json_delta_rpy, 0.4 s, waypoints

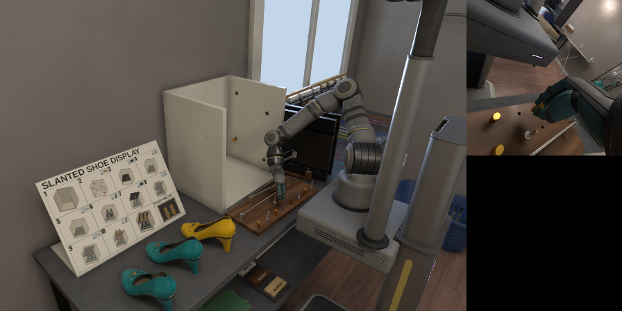R 303 74 77, -13 1 -99, -60 79 9, 5, tips 13 29 104, 20 46 106, 6 47 105. Base. Camera -232 986 773, 58 -68 -45, -76 -65 2

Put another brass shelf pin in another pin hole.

{"arm": {"position": {"x": 19.5, "y": 23.4, "z": 10.0}, "rotation": {"roll": -2.5, "pitch": 15.3, "yaw": -15.7}, "grip": 0.00, "thumb": {"thumb_x": -1.0, "thumb_y": 7.0, "thumb_z": -2.0}, "index": {"index_x": -0.9, "index_y": -3.5, "index_z": -1.2}, "middle": {"middle_x": -0.4, "middle_y": -4.4, "middle_z": -2.1}}}
